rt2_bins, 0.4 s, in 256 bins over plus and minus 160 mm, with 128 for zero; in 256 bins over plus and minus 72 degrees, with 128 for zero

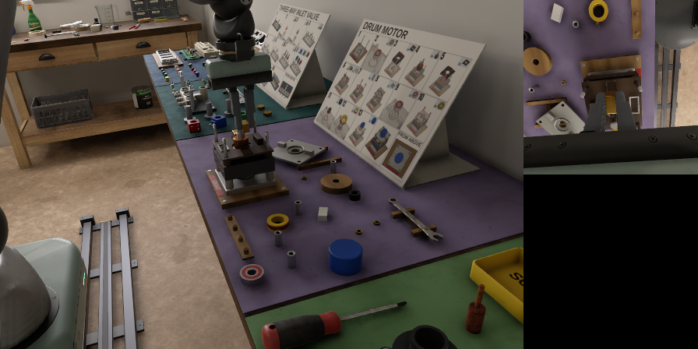R 482 186 157, 1 -5 -100, -100 2 -1, 13. Camera 300 -566 442, 24 86 -46, 95 -30 -7

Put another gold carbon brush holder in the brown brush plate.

0 126 128 107 128 128 130 255
